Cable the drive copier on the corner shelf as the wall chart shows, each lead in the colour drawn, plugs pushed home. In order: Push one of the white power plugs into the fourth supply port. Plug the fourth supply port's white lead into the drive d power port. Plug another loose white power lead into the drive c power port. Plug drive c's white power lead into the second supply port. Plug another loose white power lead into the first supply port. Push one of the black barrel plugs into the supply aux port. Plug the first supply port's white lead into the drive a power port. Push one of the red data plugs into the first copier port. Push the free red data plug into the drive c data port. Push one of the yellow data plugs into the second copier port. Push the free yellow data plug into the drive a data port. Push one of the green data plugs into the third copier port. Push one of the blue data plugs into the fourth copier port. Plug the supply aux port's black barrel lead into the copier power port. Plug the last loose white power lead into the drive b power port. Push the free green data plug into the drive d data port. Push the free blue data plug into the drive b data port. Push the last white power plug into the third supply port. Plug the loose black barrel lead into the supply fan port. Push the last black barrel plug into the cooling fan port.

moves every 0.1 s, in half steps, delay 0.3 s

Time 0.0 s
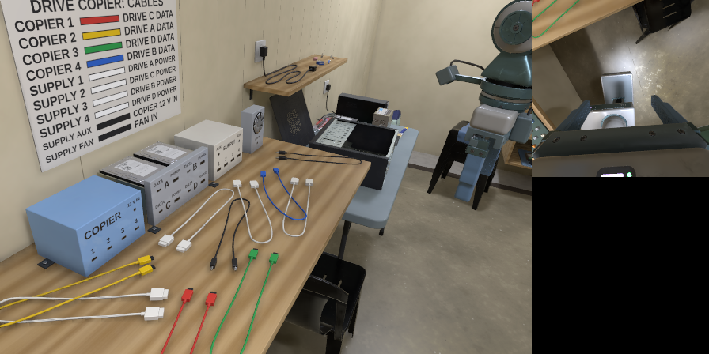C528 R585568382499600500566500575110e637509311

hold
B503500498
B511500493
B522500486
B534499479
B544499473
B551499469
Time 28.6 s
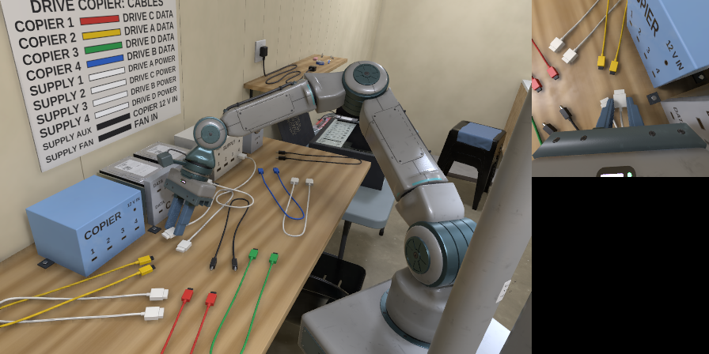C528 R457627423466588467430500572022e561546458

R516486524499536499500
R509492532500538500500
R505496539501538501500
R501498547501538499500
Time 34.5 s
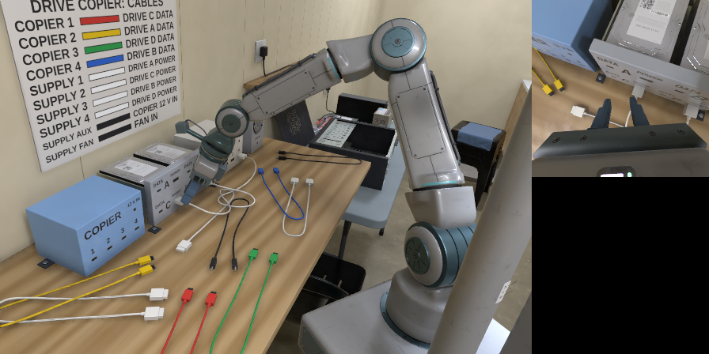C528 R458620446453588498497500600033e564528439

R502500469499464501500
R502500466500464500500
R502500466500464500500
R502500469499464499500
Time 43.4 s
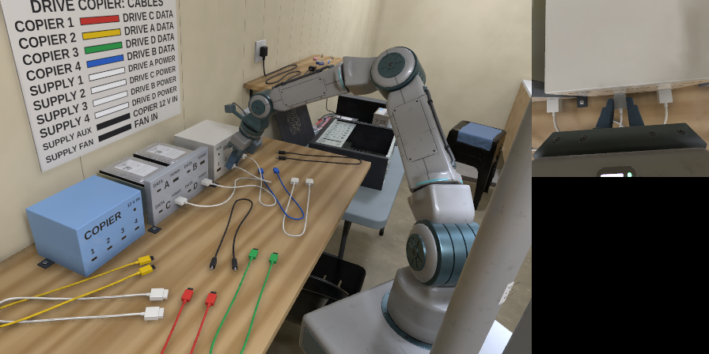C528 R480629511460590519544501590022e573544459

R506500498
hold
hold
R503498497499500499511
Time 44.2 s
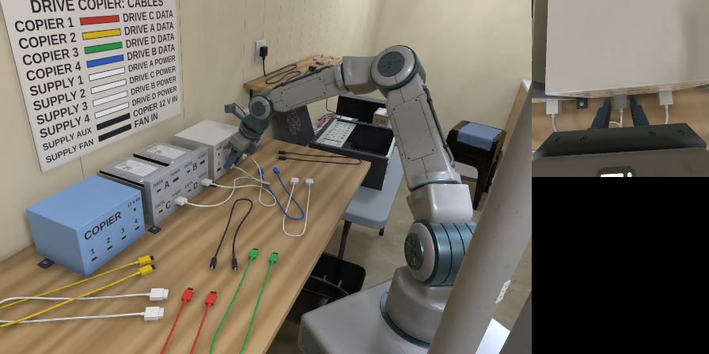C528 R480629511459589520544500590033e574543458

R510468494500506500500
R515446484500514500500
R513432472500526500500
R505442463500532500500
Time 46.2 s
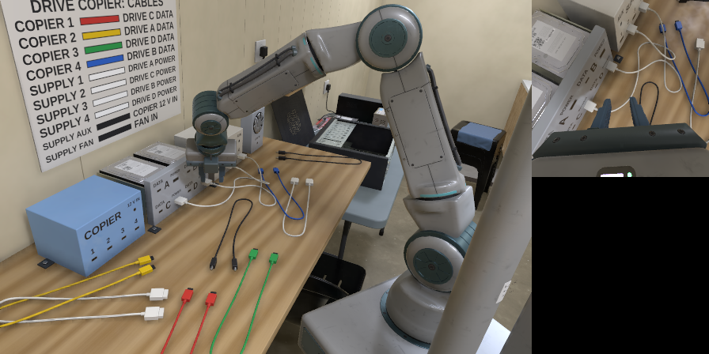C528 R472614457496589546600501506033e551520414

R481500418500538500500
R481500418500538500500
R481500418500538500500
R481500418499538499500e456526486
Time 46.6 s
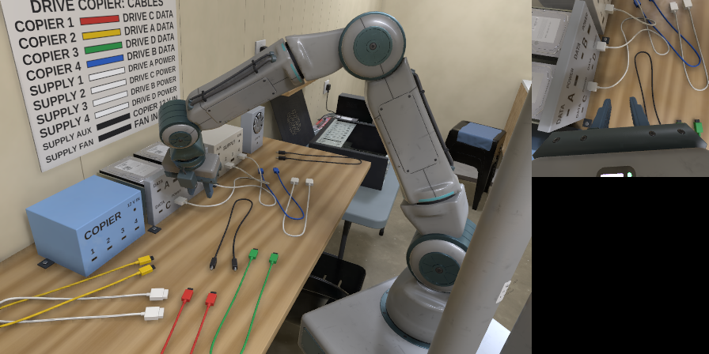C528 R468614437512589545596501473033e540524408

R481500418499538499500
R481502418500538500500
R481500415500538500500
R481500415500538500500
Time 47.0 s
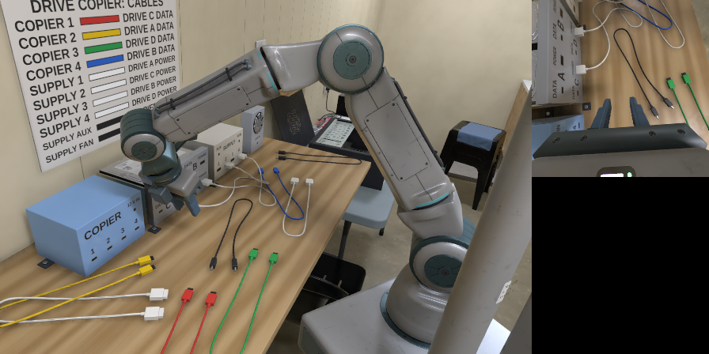C528 R463614419525589539585500447033e531529404

R482500420500538500500
R484502431500536500500
R489504445500536500500
R490510453500536500500
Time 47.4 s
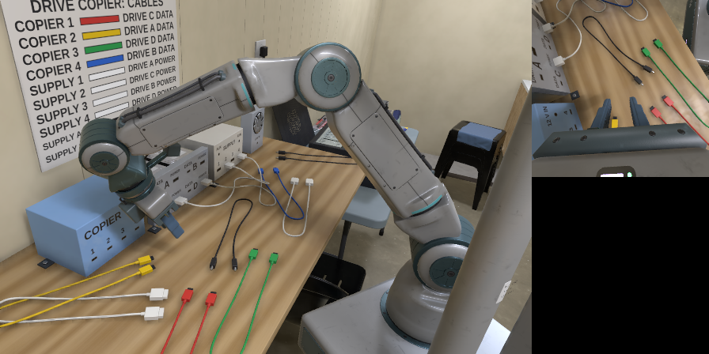C528 R459614401535589531566500425033e522535397

R489520451500532500500e474524470
R489534451500528500500e476524457
R492550461500528500500e477524459
R497546479500524500500e483520472
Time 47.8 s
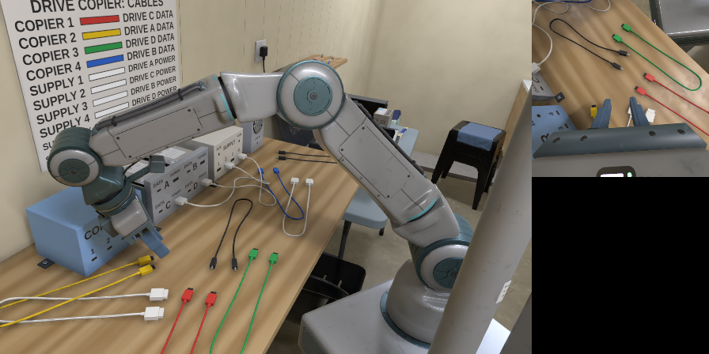C528 R457615391541588522546500411033e517539394

R499524493e492510488
Re499500499
R501498501
hold
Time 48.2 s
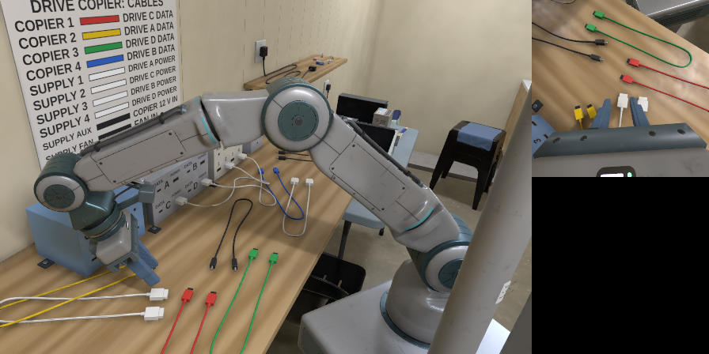C528 R456624383545588514529501404033e512544386

hold
hold
R501500501
hold
hold
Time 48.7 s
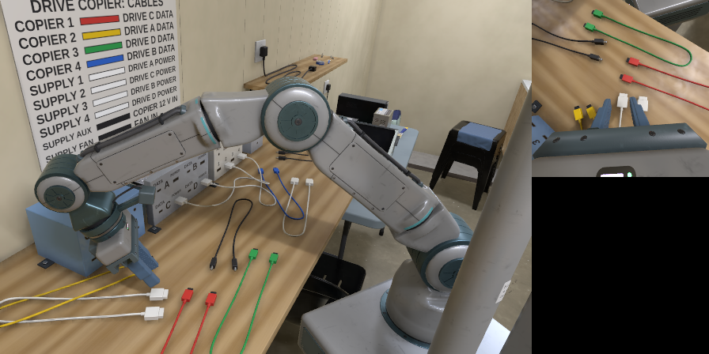C528 R456624384545588514529500404033e512544386

hold
R500518500500500500503e496506490
R500534497e493512480
R499540496e492512475
R500536497e490512477
R500530500e494510481
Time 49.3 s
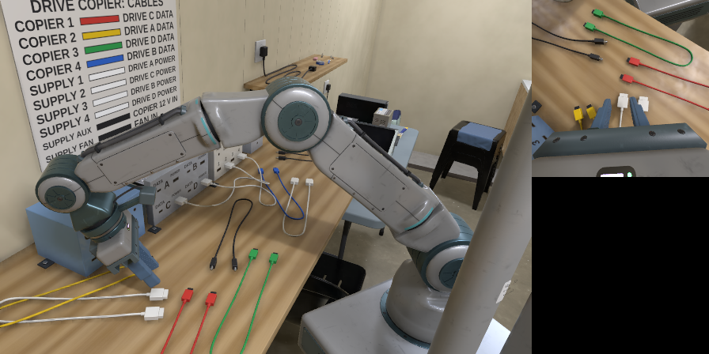C528 R456626384545588514529501404035e512544385

R500526500e494510487
R501516501e496506493
hold
hold
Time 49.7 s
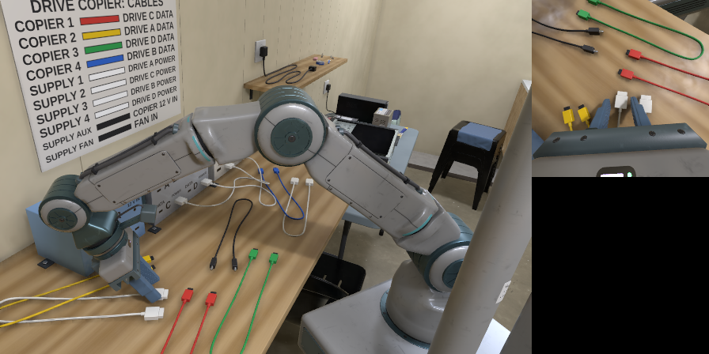C528 R456634383545588514530500404036e510547381

hold
R501502501500500500464
hold
hold
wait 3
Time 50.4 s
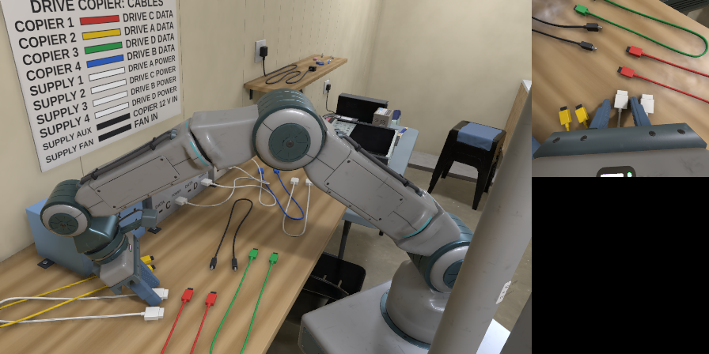C528 R456635383545588514529500404036e510548380

R505492503
R515474505500496500500
R533464511500486500500
R556468518500474500500
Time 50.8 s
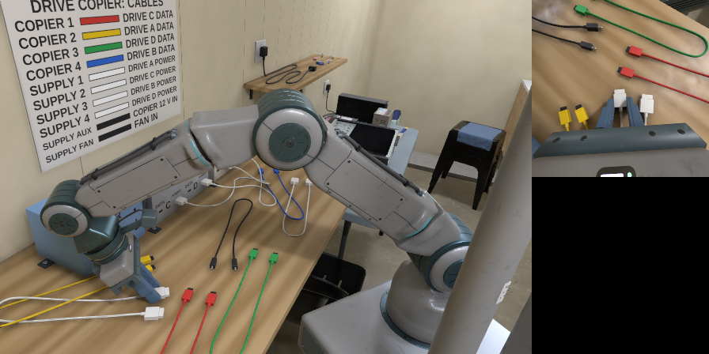C528 R456635383545588514529500404022e510548380

R574474526500466500500
R582476529500462500500
R582474529501462499500
R579474529501462499500
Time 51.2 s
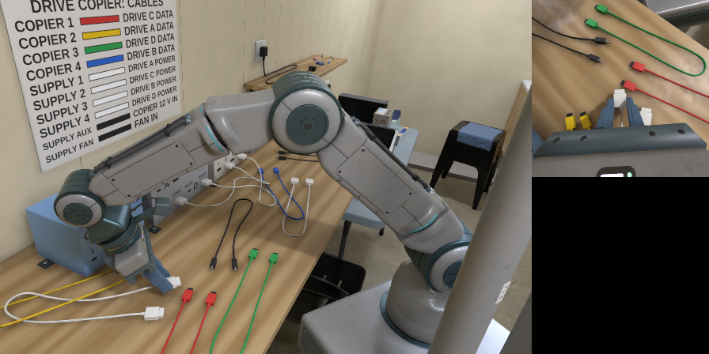C528 R463630386543588519539500408022e517540380

R574476533499462499500
R570478540499462499500
R564478548501462499500
R556478554501462499500
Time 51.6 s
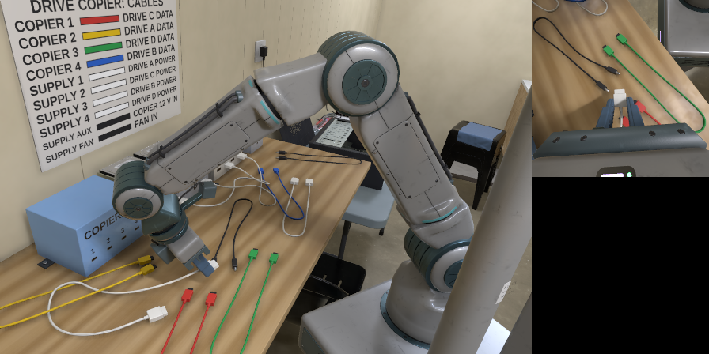C528 R480625392536588530564501423022e533525381

R550478563500462500500
R542480572500464500500
R535480579500464500500
R529482584501462499500
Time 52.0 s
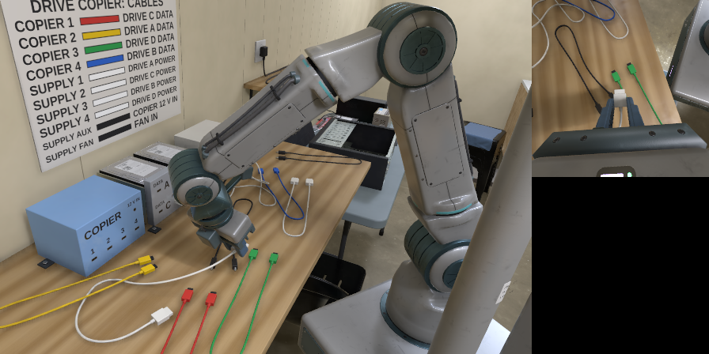C528 R495620404524588540585500448022e554515385

R523484589501462499500
R517486595500462500500
R510488593500462500500
R502492584500464500500
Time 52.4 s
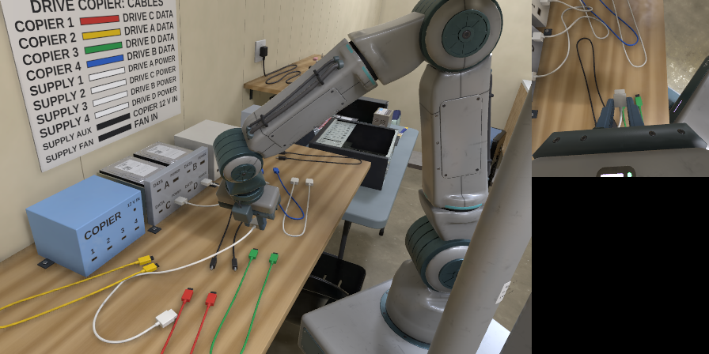C528 R502616419514588545595500470022e564512387

R494496578500464500500
R487498579500462500500
R482500583500462500500
R479502585501462501500
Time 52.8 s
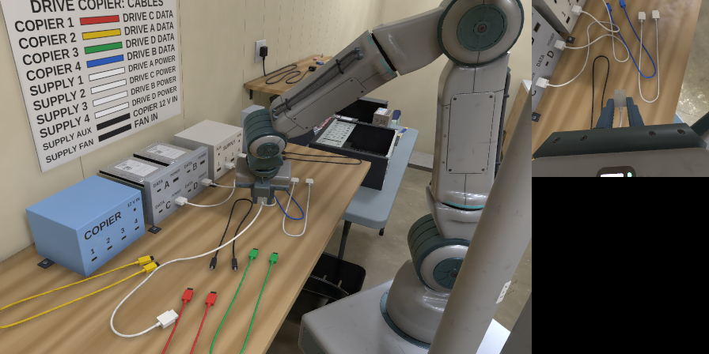C528 R504614439501588547600500498022e571510390

R475502586501462501500
R475502586500462500500
R475502586500460500500
R475502586501460501500
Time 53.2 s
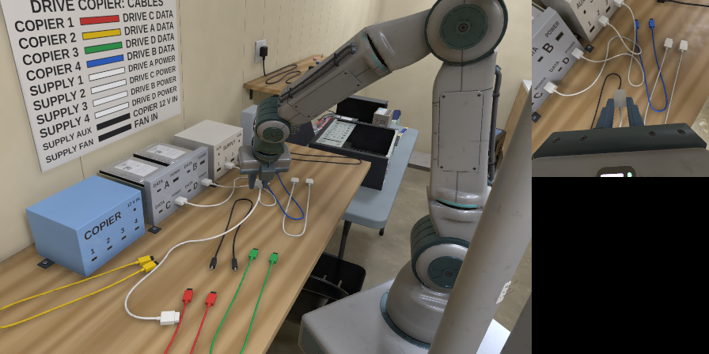C528 R499614459486588545595500530022e568511395

R476502585501462501500
R477504582500462500500
R476508572500460500500
R478512557500462500500
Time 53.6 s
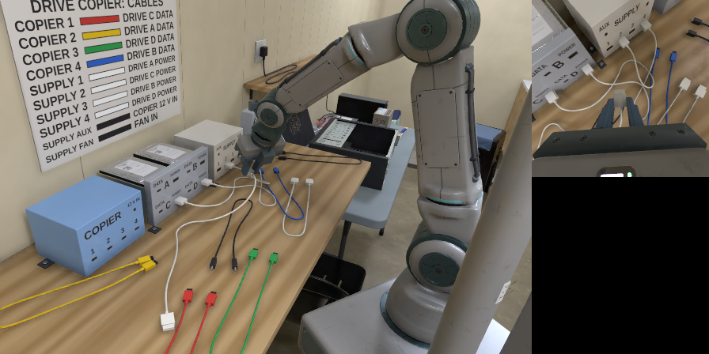C528 R494614476475588540585500553022e564513403

R474524547501464501500
R466544546501464501500
R464558540500466500500
R467556524500472500500
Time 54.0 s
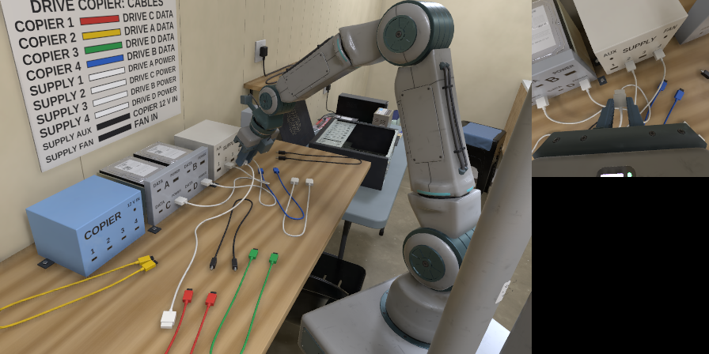C528 R489616491465588532567500574022e562518419

R480538507501480501500
R493516501
R499504501
hold
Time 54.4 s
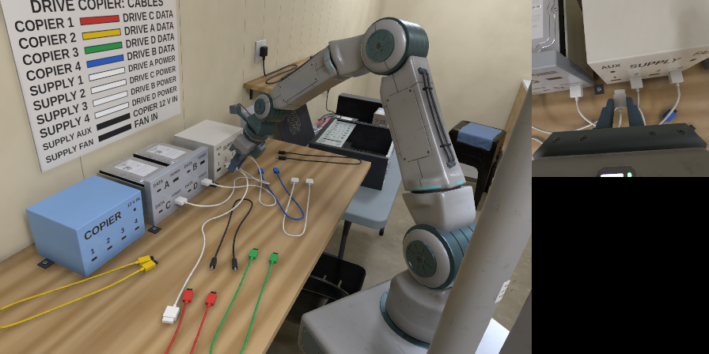C528 R482628499458588521545500589022e561528437

hold
hold
R493498501
R484500503
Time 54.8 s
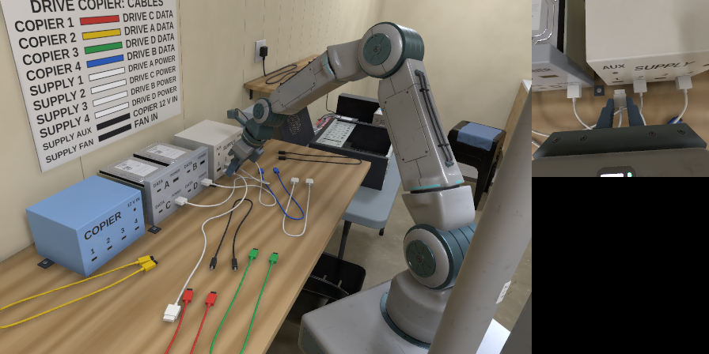C528 R481629500457588521544500590022e561529438

R483500507
R485500508
R487500506
R488500505
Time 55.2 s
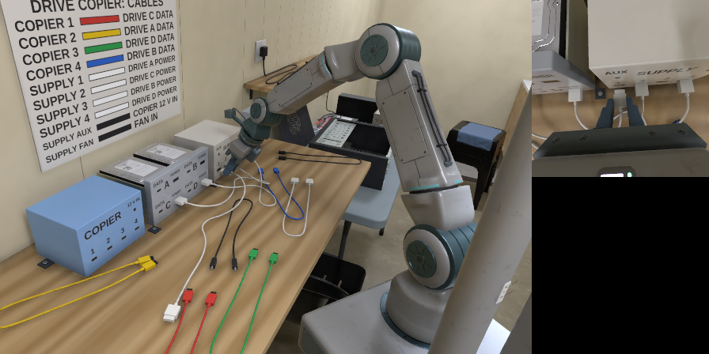C528 R479629500457588521544500590022e559529438

R487500506
R483500507
R480500510
R477500513
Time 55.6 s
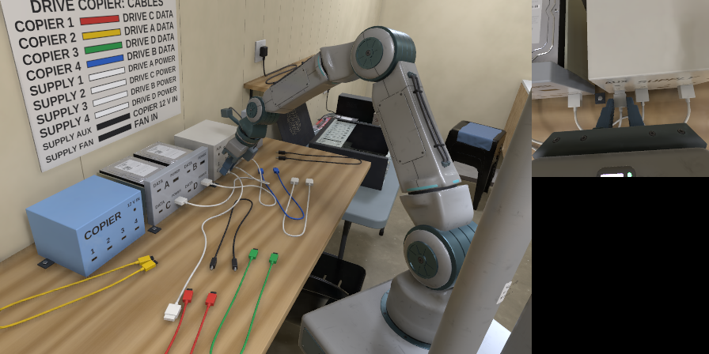C528 R477629501457588521544500590022e557531439

R480500510
hold
R494500502
R501500499
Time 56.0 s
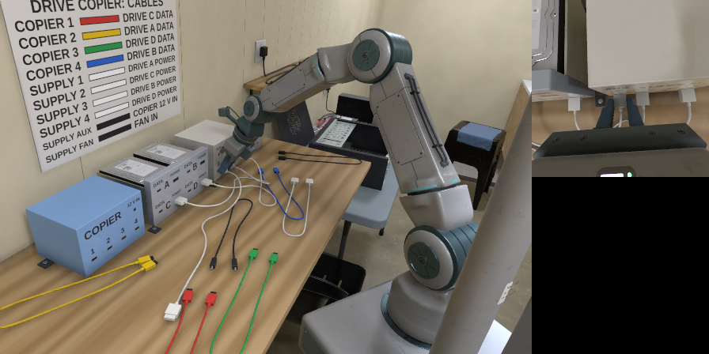C528 R475629502458589520543501590022e556532440

R503500497
R503500497
hold
hold
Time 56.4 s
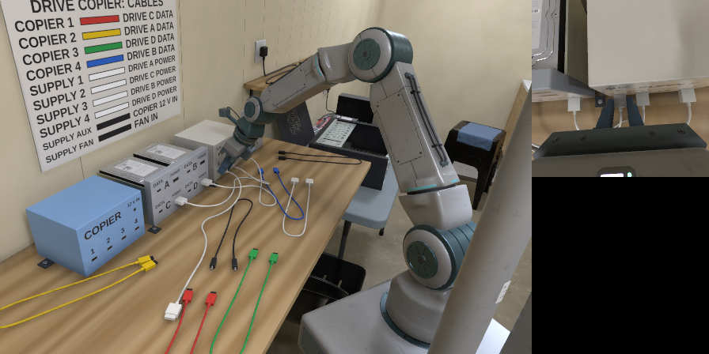C528 R475629502457588521544500590022e557531439

R503500497500500500510
R503500497500500500508
hold
hold
R506488498499498501500
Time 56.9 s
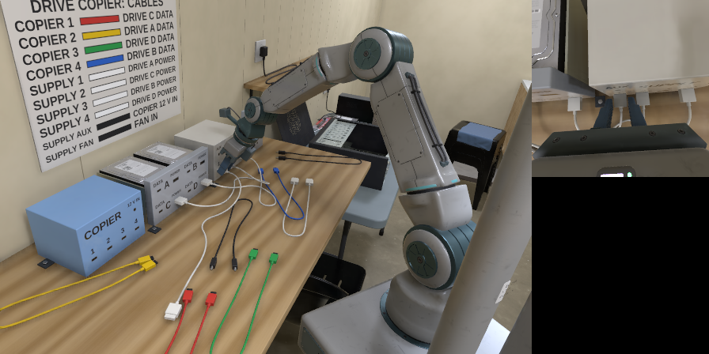C528 R476629501457587521544500590032e557531439

R515468492500494500500
R520458477500488500500
R515462457500480500500
R509476450499474499500
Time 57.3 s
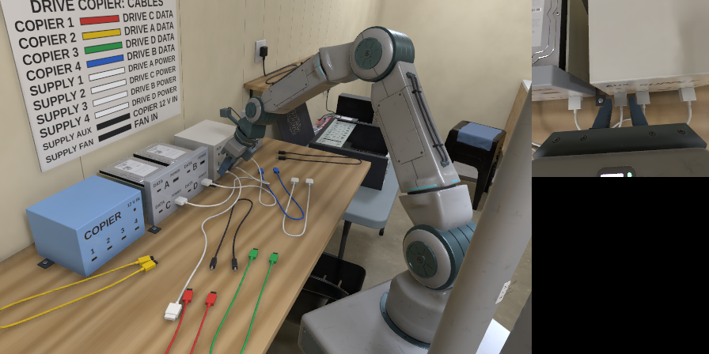C528 R476628501456587521543500590030e558530439

R504488456499468499500
R500496455499464499500
R498498446499462501500
R497500436499462501500
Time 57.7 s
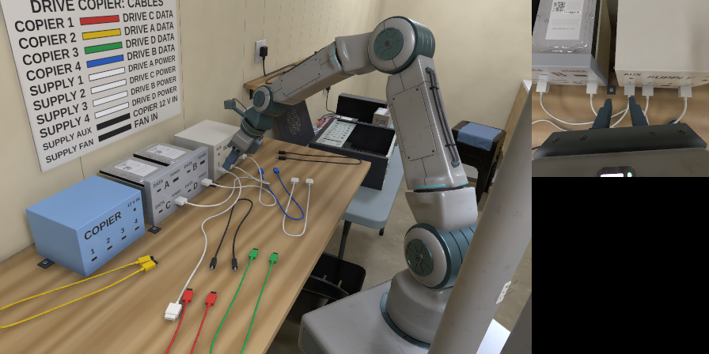C528 R480620492454588513528500596030e566525436

R497500430500462500500
R497500428500464500500
R497500428499464499500
R499500426499462499500
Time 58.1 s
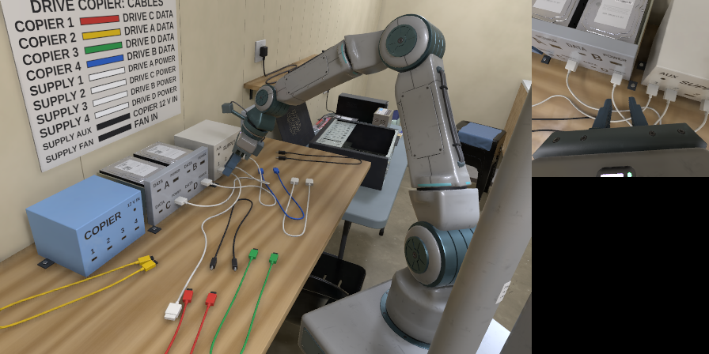C528 R479620482452588501503500600030e570525437

R499500429500462500500
R499500429500464500500
R500500428499464499500
R500500428499462499500
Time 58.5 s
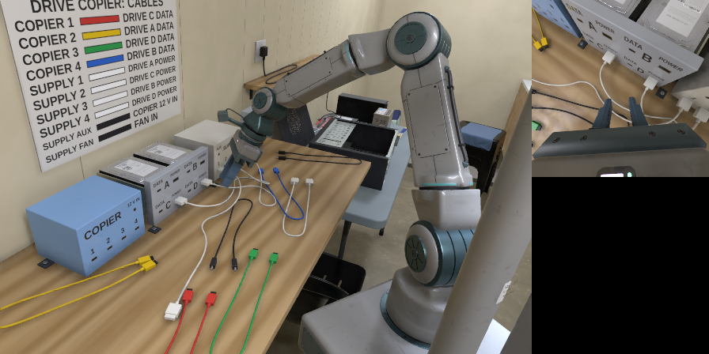C528 R479620466454588488475500597030e572524436

R500500431500462500500
R500500431500462500500
R500500428500462500500
R500500428500464500500
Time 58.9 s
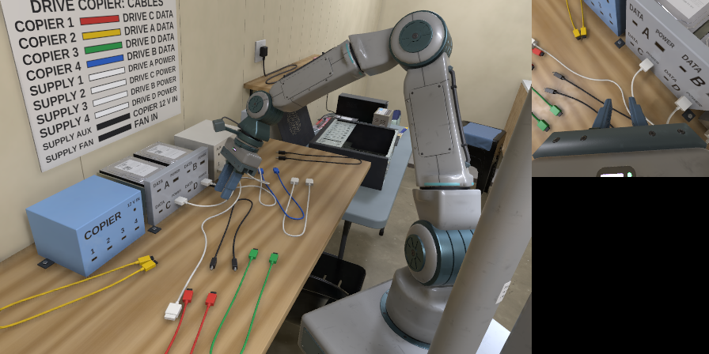C528 R479620450459588476449500586030e573524435

R502500429499464499500
R500500431499464499500
R500500431500462500500
R501500438500462500500
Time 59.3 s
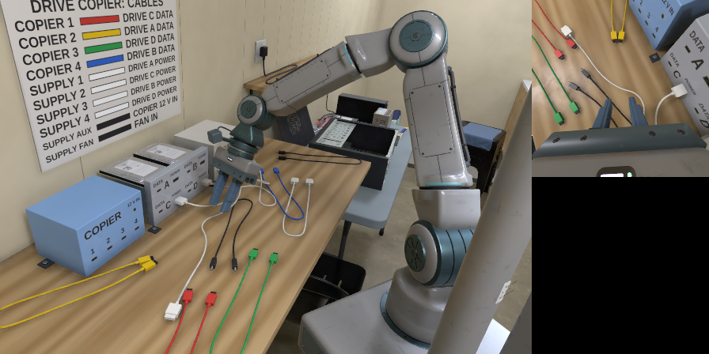C528 R479620435467588466427500569030e572524435

R502500451500464500500
R502502460499466499500
R504504465499468499500
R502510463500472500500
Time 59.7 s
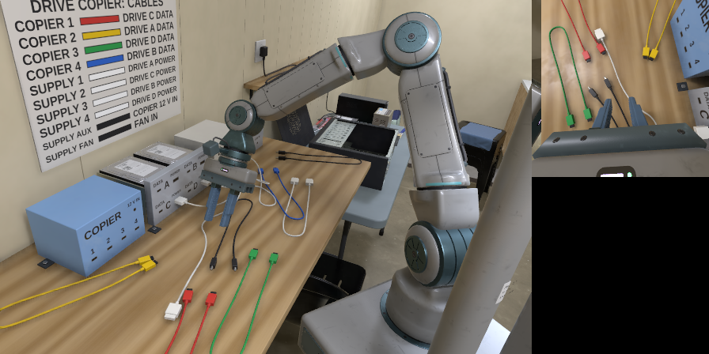C528 R479620420479588459411500546030e568525436

R501522456500476500500
R501524465500484500500
R500512484
R502502496
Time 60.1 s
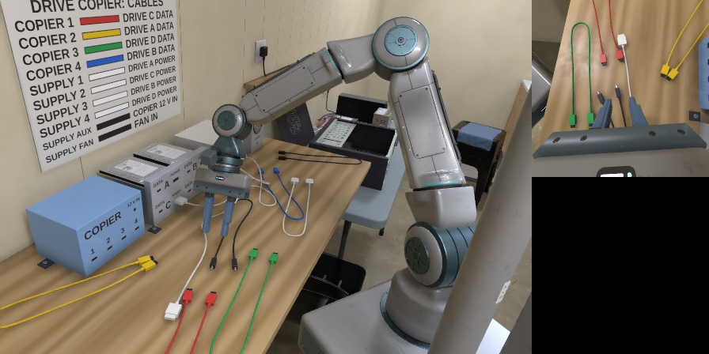C528 R480621412490589455403500523030e564528438

R501500499499500501500
hold
hold
R500516500500498500491
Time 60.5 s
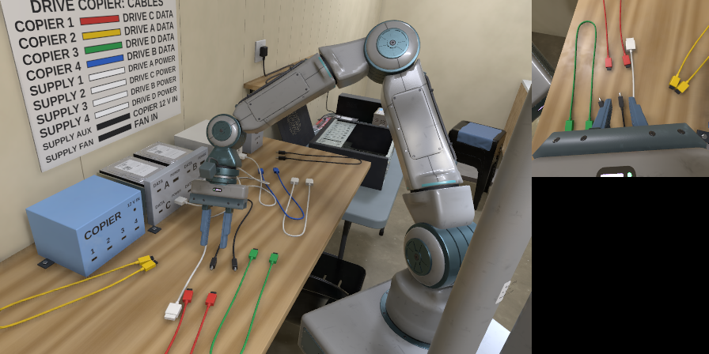C528 R480624407493589454401500516030e561529439

R499534499500494500500
R499540499500494500500
R499536499500496500500
R501530499
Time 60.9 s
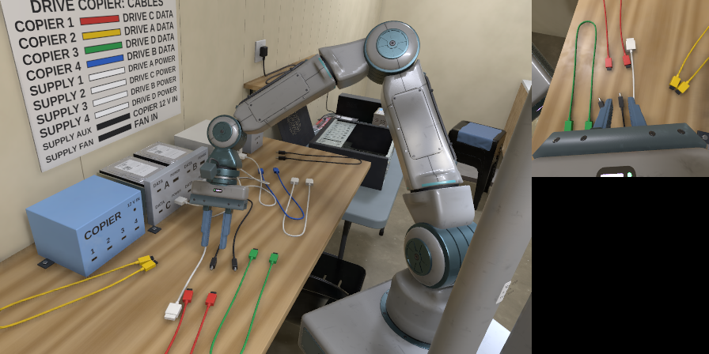C528 R480626407493588454401500515021e560530440

R500526500
R500514500
R500504500
hold
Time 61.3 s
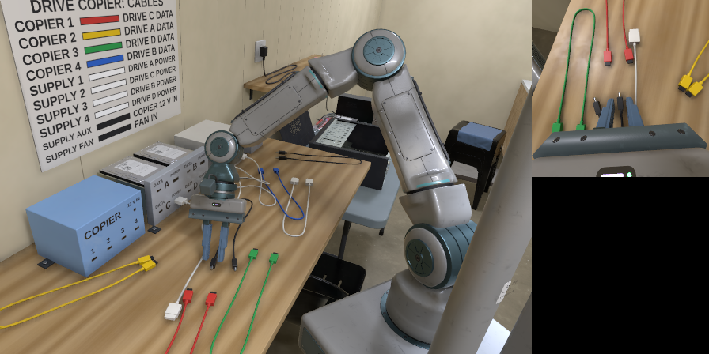C528 R480634406495588453401500512021e556534443

hold
R501502499501500499479
hold
hold
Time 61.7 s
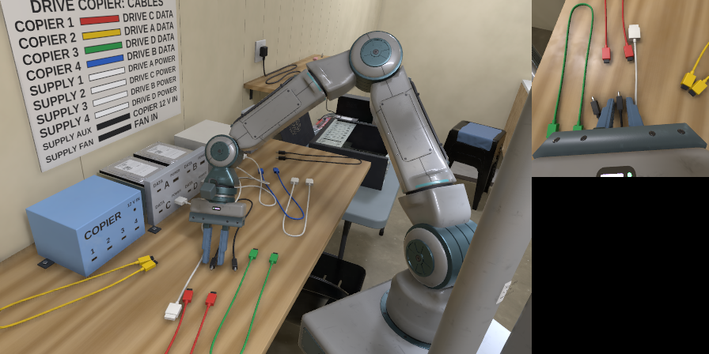C528 R479635407494588453401500512021e556535444

hold
R500492503
R498474510500504500500
R493462522500514500500
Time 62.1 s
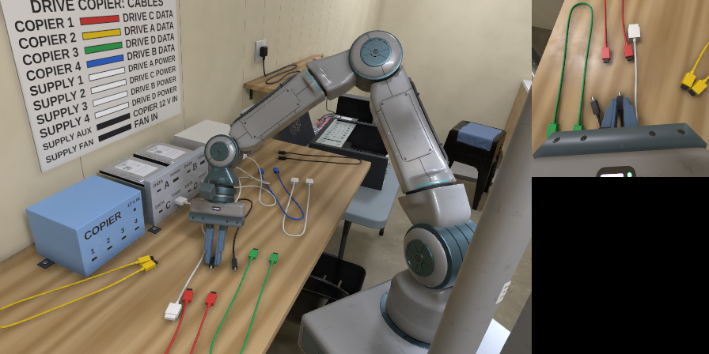C528 R479635407494589454401500512010e556535443

R488462538500526500500
R483466550499532501500
R481468554499536501500
R481468557500536500500
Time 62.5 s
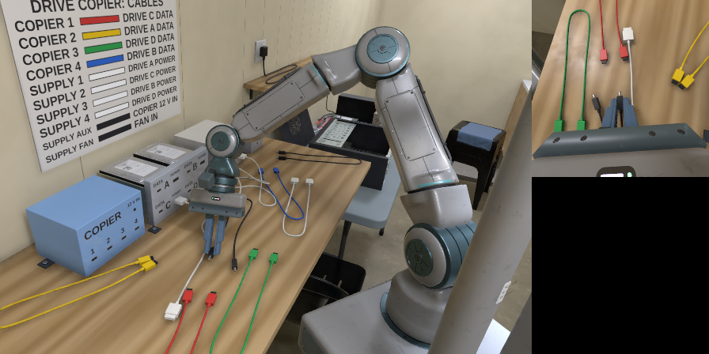C528 R478630410491589454402500519010e558533442

R482466558500536500500
R485468561500536500500
R489472566500536500500
R493476568500536500500
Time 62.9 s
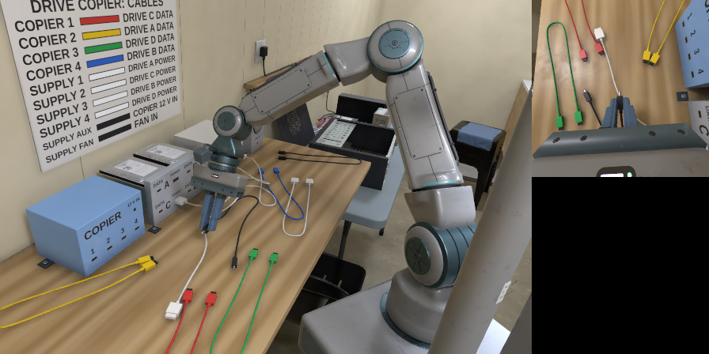C528 R474622424478588458412500547010e564528439

R497480566500536500500
R502484565500536500500
R505490560500536500500
R508494557501538501500
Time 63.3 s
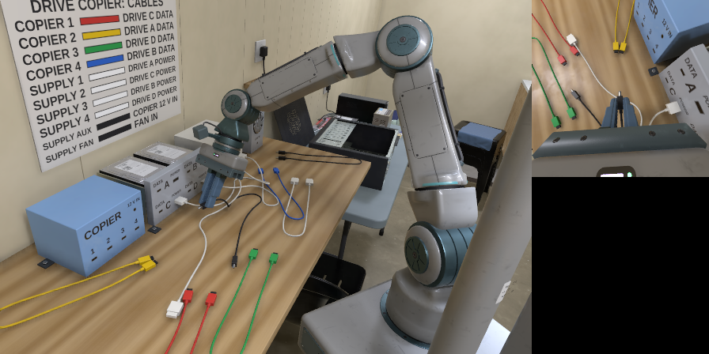C528 R472616438467588466428500570010e568526437

R513496558503538500500
R517498562500536500500
R519500566500536500500
R520502568500536500500
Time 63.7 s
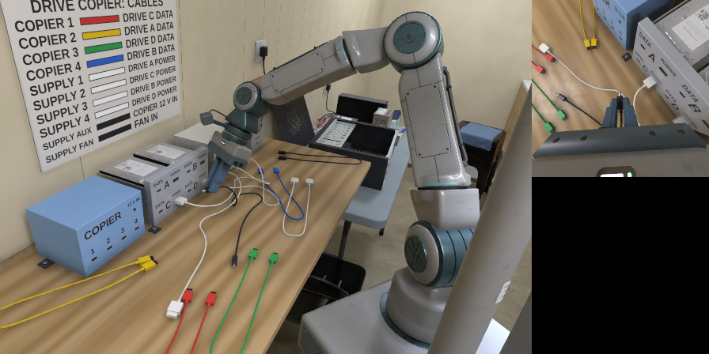C528 R474614451459588477450500587010e571524435

R521500566500536500500
R521500566500536500500
R523500568501536499500
R524502567501536499500
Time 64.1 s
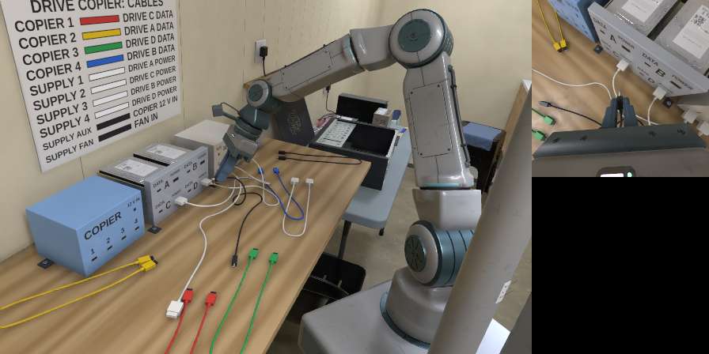C528 R478615466454588488476501597010e573523434

R523502565500536500500
R520502562500536500500
R516500555500536500500
R511500549503534500500
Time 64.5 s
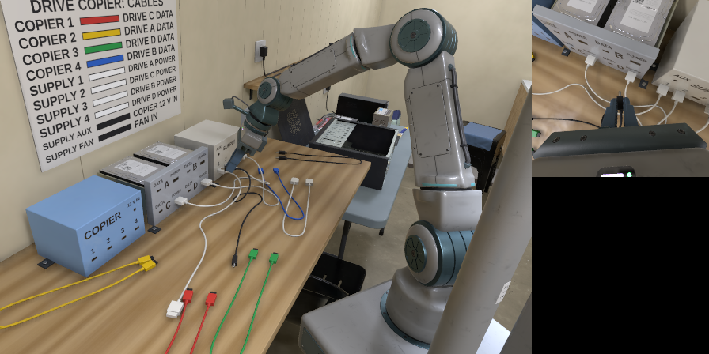C528 R482615478453588499499501600010e573522433

R506502546503532500500
R493506546500532500500
R477508550500530500500
R475508538501522499500
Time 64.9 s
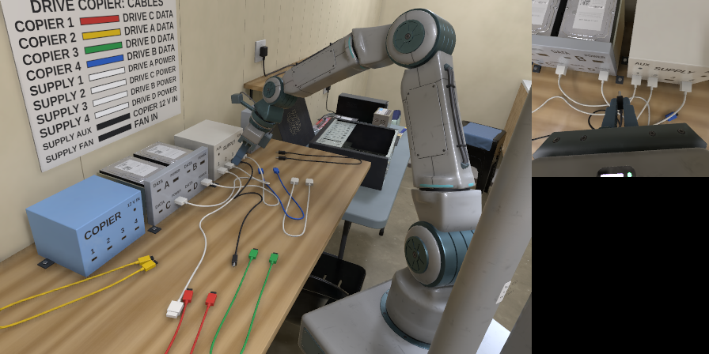C528 R485615492454588513528500596010e570522432

R486504518501512499500
hold
hold
hold
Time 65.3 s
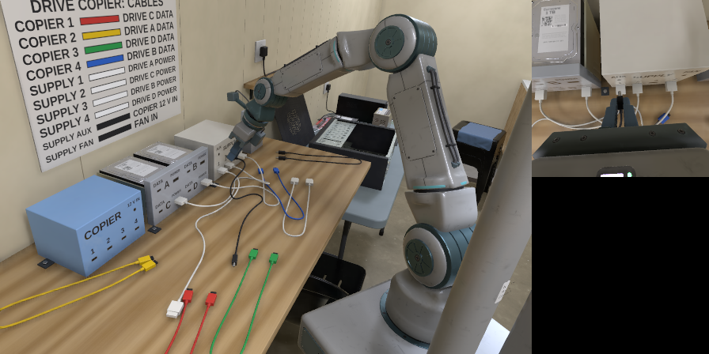C528 R481617499458588520543500590010e564525434

R493500504
R484498506499500499500
R483498507
R485500508499500499500
